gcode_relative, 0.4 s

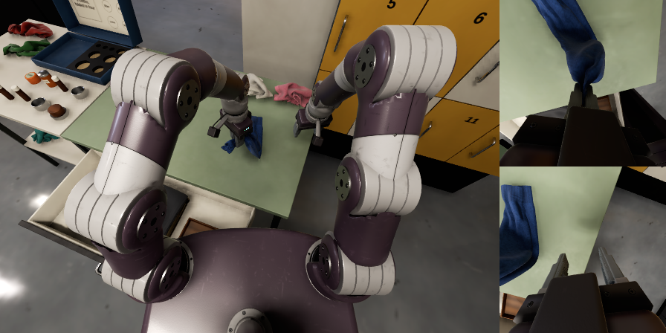R 498 -195 260, 27 0 -96, 13 -99 4, 60. L 446 37 274, 1 0 -100, -77 -64 0, 9. Base. Head 0 60. Camera 9 -1 868, 50 0 -87, 0 -100 0

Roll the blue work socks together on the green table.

T1 G91 G1 X0.1 Y0.1 Z15.6
T2 G91 G1 X0.2 Y0.6 Z15.3 A0.0 B0.0 C0.0 S5.0
